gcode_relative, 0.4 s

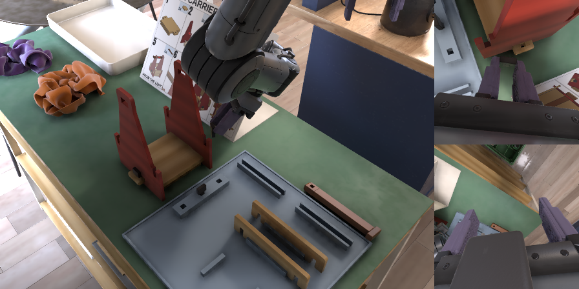R 461 58 1182, 0 0 -100, 0 -100 0, 94. L 308 404 959, -18 57 -80, 96 29 -1, 23. Base. Camera -437 374 1628, 71 3 -70, 4 -100 0

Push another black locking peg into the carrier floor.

T2 G91 G1 X23.7 Y37.5 Z-15.6 A0.7 B0.1 C20.4 S0.0
